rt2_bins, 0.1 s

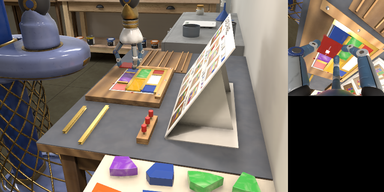R 418 55 62, 0 0 -100, 100 2 0, 49, tips 0 -52 147, 20 13 147, -18 12 147. Base. Camera 739 -929 435, -24 86 -45, 97 26 -2

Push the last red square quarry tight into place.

0 126 108 128 128 128 128 193 128 128 128 128 128 128 128 128 128 128 128 128
